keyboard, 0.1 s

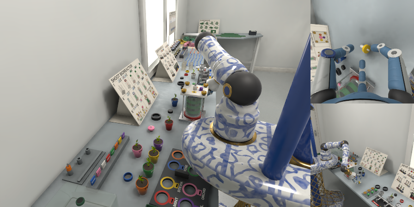R 292 546 1110, -56 77 31, 54 62 -57, 47, tips 0 -31 147, 27 16 147, -28 16 147. Base. Camera 602, -1 48 88, 100 2 0

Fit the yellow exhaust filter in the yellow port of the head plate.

> d2 f1 i3 q3 j2
